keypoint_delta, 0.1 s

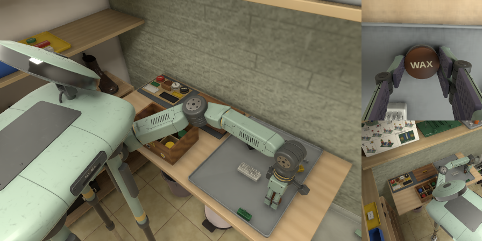R 274 836 448, 0 100 0, -67 0 -75, 46. Base. Camera 864, -6 69 73, 100 8 0

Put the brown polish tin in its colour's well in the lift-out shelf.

R500495500494500493506500507 B500500500
